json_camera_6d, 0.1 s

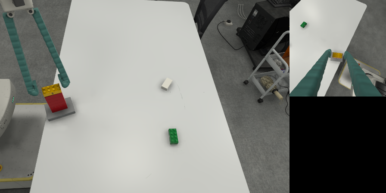R -349 -44 774, 6 81 59, -90 29 -31, 80. Camera 825, 10 -57 -82
{"arm": {"position": [-0.349, -0.044, 0.774], "rotation": [0.423, 0.513, -0.747, -0.904, 0.292, -0.311], "gripper": 0.080}}

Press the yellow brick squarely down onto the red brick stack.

{"arm": {"position": [-0.348, -0.052, 0.763], "rotation": [0.422, 0.513, -0.747, -0.905, 0.291, -0.311], "gripper": 0.080}}
